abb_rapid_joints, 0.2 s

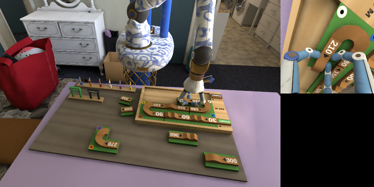R joints -64 48 -28 113 44 29 9, 379 271 38, 1 -1 -100, 100 -8 1, 26, tips 0 -27 132, 15 10 131, -14 10 131. Torso joints 576. Base. Camera 982 78 594, -76 -5 -65, -7 100 0
MoveAbsJ [-63.9,48.1,-28.1,113.5,43.8,29.0,8.8], vmax, fine, tool0;
g_MoveTo 26.1;
Set_thumb [0.0,-27.1,132.4];
Set_index [15.2,10.4,130.8];
Set_middle [-14.3,10.3,131.1];
Set_torso [575.8];
Set_base [0.0,0.0,0.0];

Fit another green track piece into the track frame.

MoveAbsJ [-64.7,48.3,-29.1,113.4,44.8,29.6,8.1], vmax, fine, tool0;
g_MoveTo 22.7;
Set_thumb [0.0,-26.1,132.4];
Set_index [15.2,10.4,131.8];
Set_middle [-14.3,10.3,132.1];
